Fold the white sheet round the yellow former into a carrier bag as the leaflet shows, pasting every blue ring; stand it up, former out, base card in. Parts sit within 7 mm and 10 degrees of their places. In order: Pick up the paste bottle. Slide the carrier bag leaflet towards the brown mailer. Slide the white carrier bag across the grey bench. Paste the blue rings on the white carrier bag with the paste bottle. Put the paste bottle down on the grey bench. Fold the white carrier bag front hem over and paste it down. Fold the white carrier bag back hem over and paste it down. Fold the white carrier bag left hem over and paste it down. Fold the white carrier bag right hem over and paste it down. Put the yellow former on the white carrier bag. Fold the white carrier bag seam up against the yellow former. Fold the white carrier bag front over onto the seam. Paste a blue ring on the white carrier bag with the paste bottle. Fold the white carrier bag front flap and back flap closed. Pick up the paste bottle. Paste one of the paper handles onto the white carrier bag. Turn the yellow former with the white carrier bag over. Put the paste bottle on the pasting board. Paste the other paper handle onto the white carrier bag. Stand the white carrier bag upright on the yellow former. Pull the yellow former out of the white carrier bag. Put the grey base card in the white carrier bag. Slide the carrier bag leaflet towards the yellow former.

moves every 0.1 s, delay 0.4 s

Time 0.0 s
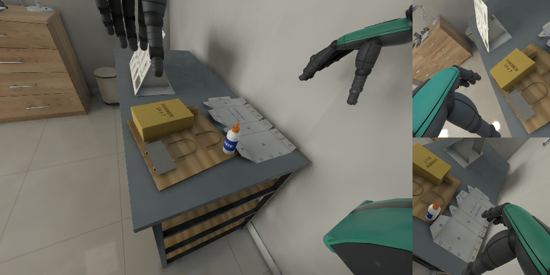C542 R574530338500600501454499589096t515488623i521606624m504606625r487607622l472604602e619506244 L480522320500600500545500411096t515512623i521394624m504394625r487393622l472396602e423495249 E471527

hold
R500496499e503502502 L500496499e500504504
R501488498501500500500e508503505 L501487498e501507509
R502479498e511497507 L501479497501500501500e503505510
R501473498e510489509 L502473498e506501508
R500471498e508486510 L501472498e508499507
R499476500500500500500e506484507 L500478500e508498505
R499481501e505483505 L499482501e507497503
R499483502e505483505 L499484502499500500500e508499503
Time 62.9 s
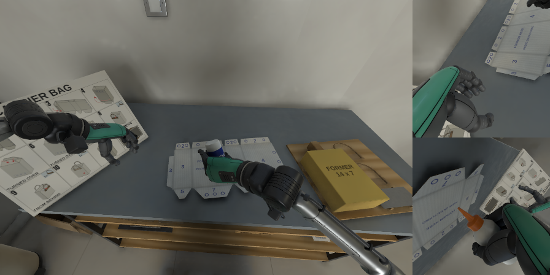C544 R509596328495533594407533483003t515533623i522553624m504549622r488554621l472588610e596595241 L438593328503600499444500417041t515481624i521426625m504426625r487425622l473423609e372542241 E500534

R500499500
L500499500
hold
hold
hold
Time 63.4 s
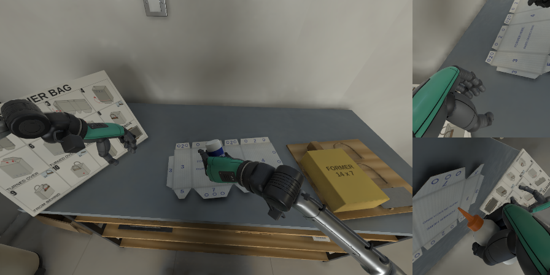C544 R509596328495533594407533483003t515533623i522553624m504549622r488554621l472588610e596594240 L438593328503600498444500417040t515481624i521425625m504426625r487425622l473423609e372542241 E500534

R499511499
R498523500
R497528500501500501500
R498526500
R499521500
R499515500
R500508500
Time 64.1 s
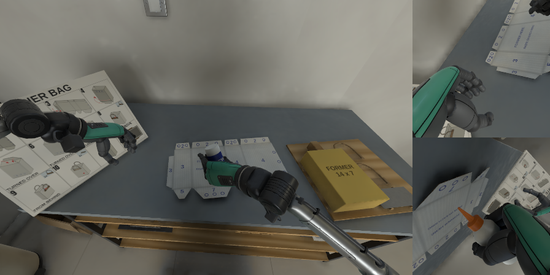C544 R508604329495533594407532483003t515533623i522553624m504549622r488554621l472588610e596595238 L438593328503600498444500417040t515481624i521425625m504426625r487425622l473423609e372542241 E500534

R500503500
hold
R500500499
hold
hold
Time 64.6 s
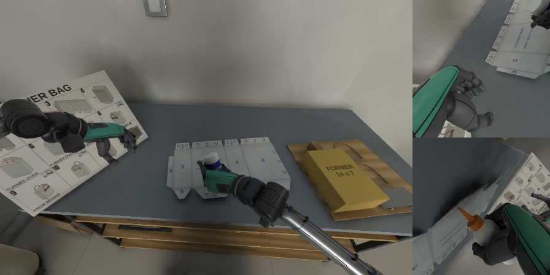C544 R508611329494532594407532483003t515533623i522553624m504549622r488554621l472588610e595596235 L438593328503600498444500417040t515481624i521425625m504426625r487425622l473423609e372542241 E500534

R499495500
R495491499
R483492496500498499500
R473497494500496499500e481511507
R477502495
R489505497500498500500
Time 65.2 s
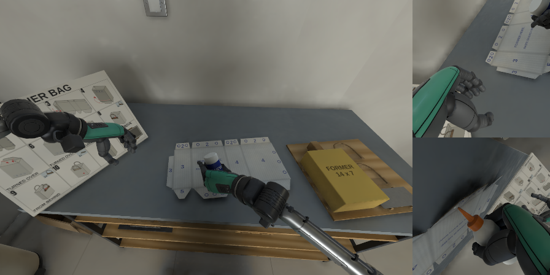C544 R506609328494532594407532483003t515533623i522553624m504549622r488554621l472588610e595596236 L438593328503600498444500417040t515481624i521425625m504426625r487425622l473423609e372542241 E500534

R497506499500499500500
R500504500
hold
hold
hold
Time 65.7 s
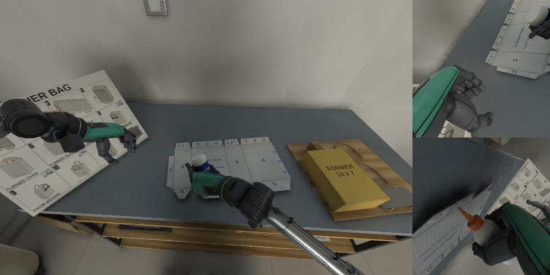C544 R498610327491532594408533479003t515533623i522553624m504549622r488554621l472588610e589600237 L438593328503600498444500417040t515481624i521425625m504426625r487425622l473423609e372542241 E500534

R500495499
R497490499
R487492498500497500500
R478497497501495499500t503512497r500496498
R482503497
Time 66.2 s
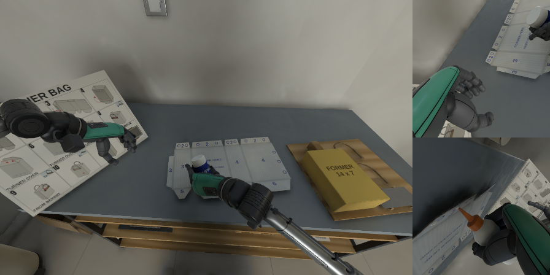C544 R498610326491532594408533479003t515533623i522553624m504549622r488554621l472588610e589600237 L438593328503600498444500417040t515481624i521425625m504426625r487425622l473423609e372542241 E500534

R492506499
R498506499
R500503499t501512497r500498499
R500501500
hold
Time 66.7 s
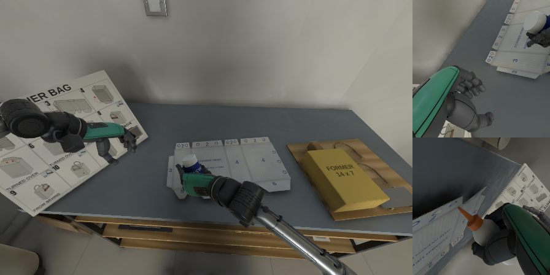C544 R491610326487532594409534476003t516533623i522553624m504549622r488553620l472588610e585601240 L438593328503600498444500417040t515481624i521425625m504426625r487425622l473423609e372542241 E500534

hold
hold
R494489508500498500500
R487480519500496500500
R480482530500496499500e480497535
R475491537500496499500
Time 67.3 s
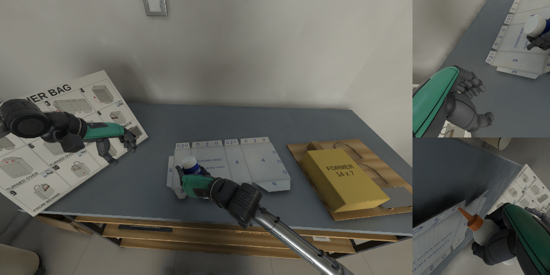C544 R491611326487532594409534476003t516533623i522553624m504549622r488553620l472588610e585601240 L438593328503600498444500417040t515481624i521425625m504426625r487425622l473423609e372542241 E500534

R473497541501496499500t500512497i498491497
R472499543501496500500
R472499544501496500500
R472499544500496500500
R472500544500496499500e469481534
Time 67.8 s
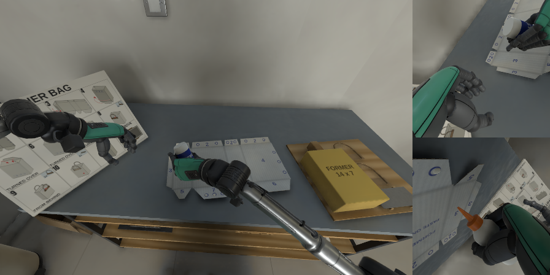C544 R482605340482531593411535471003t516533623i522553624m504549622r488553620l472588610e574599258 L438593328502600498444500417040t515481624i521425625m504426625r487425622l473423609e372542241 E500534

R472500544501495499500e467478531
R472500544501495500500i500490496r501499500
R474499541501496500500
R484500525
R495499509
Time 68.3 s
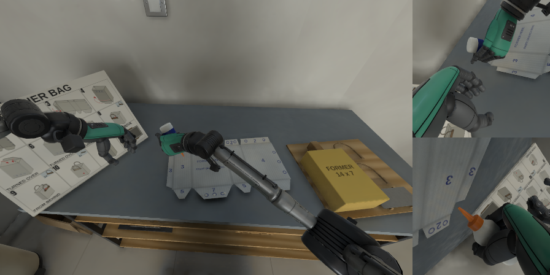C544 R465605365475531592414537464003t515533623i520554624m504549622r487553620l472588610e558589276 L438593328502600498444500417040t515481624i521425625m504426625r487425622l473423609e372542241 E500534

hold
L501499499
R501501500
R504509503
R508516505
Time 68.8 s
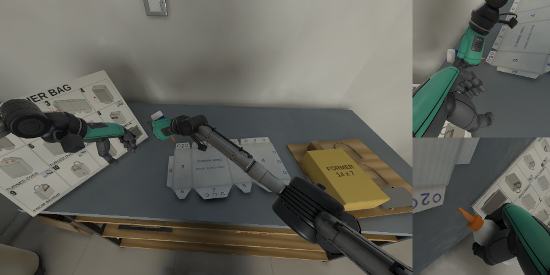C544 R458605377472530591416537462003t515533623i521553624m504549622r488554620l473588610e549581284 L438593328503600498444500417040t515481624i521425625m504426625r487425622l473423609e372542241 E500534

R507516503499499500500
R503513501
R500508500
R499504499
R500501499
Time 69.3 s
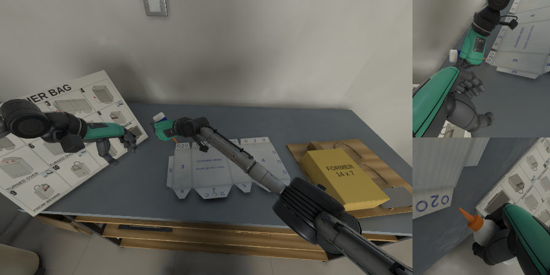C544 R460609378472530591416537461003t515533623i521553624m504549622r488554620l473588610e549582283 L438593328503600498444500417040t515481624i521425625m504426625r487425622l473423609e372542241 E500534

hold
hold
R501495500
R504491501500501500500
R516492503500504500500
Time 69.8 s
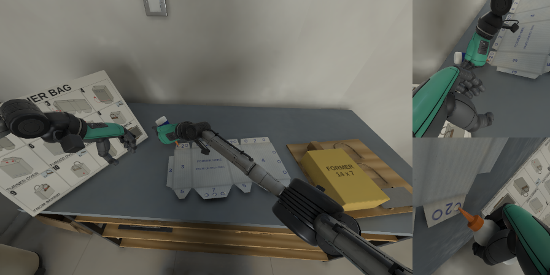C544 R460612378471531591416537461003t515533623i521553624m504549622r488554620l473588610e549582283 L438593328503600498444500417040t515481624i521425625m504426625r487425622l473423609e372542241 E500534

R525498505499506500500t502512496i500492497
R521504505
R510506503
R503506500
R500503499
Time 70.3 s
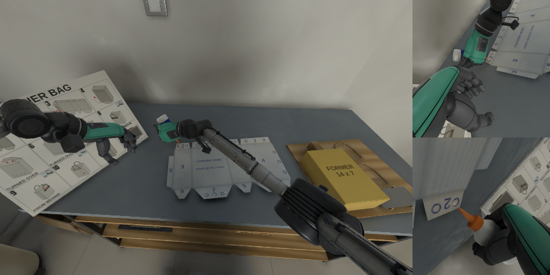C544 R465610379474531592415537464003t515533623i521553624m504549622r488554620l473588610e553583283 L438593328503600498444500417040t515481624i521425625m504426625r487425622l473423609e372542241 E500534

hold
R500500500
hold
hold
hold
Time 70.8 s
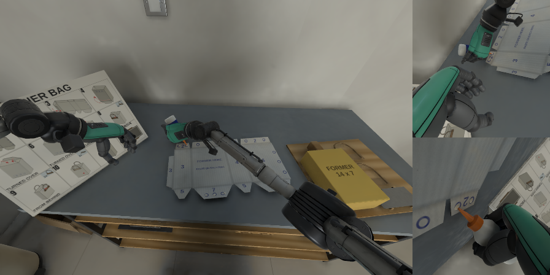C544 R469613380476531592414537465002t515534622i522552624m504549622r488554620l473588610e554583282 L438593328503600498444500417040t515481624i521425625m504426625r487425622l473423609e372542241 E500534

R502494500
R507490501500501501500
R524492505500505501500
R538499508499509501500
R531504506499507501500
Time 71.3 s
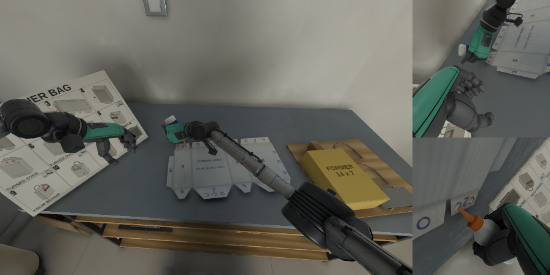C544 R469613380476532592414537465002t515534622i522552624m504549622r488554620l473588610e554583282 L438593328503600498444500417040t515481624i521425625m504426625r487425622l473423609e372542241 E500534

R515506503
R503505500
R501504500
hold
hold
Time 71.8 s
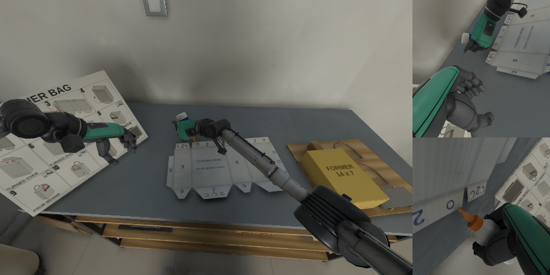C544 R481611383484532593410535473002t515534622i522552624m504549622r488554620l473588610e561585280 L438593328503600498444500417040t515481624i521425625m504426625r487425622l473423609e372542241 E500534

Rt502510498r500497499
hold
hold
R503495500
R508491501500501501500
